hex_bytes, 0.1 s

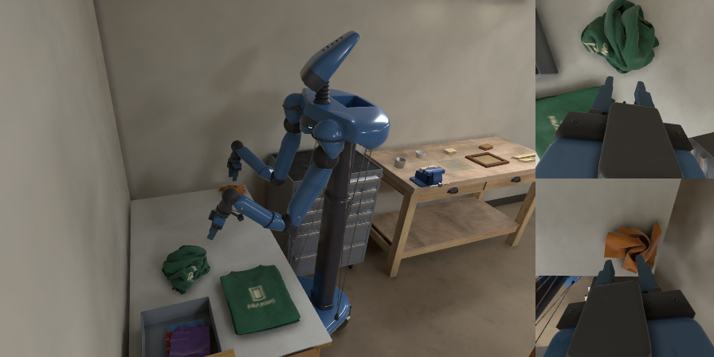R -193 1053 1949, -14 99 5, -56 -12 82, 41. L -226 977 1263, -41 91 3, 3 -2 100, 40. Base. Camera 1206, 1 48 88, 100 -3 0

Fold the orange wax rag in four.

7EC7CE85F84F7DA75C8FF7BF89F7F77C78AB87A927800800800
